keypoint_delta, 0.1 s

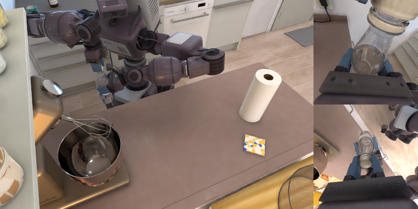R -253 596 750, 0 100 1, 7 -1 100, 30. L -259 710 750, -94 34 -5, -6 -2 100, 61. Camera 1783, 0 75 66, 100 0 0

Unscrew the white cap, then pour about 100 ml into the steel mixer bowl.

R501501501510500531487500469 L500499500501501496500500506
